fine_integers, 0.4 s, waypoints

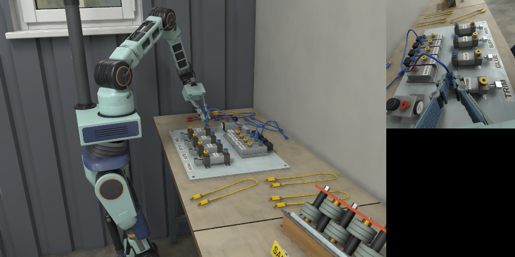R 448 144 951, 8 -77 -63, -99 -12 1, 12. Base. Camera -121 -1340 1454, 31 89 -33, 94 -33 -3
44810,14414,95092,18067,-15978,8476,1153,0,0,0

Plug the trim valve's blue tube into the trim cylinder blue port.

44842,14476,93533,18174,-16096,8419,0,-1,-3,0
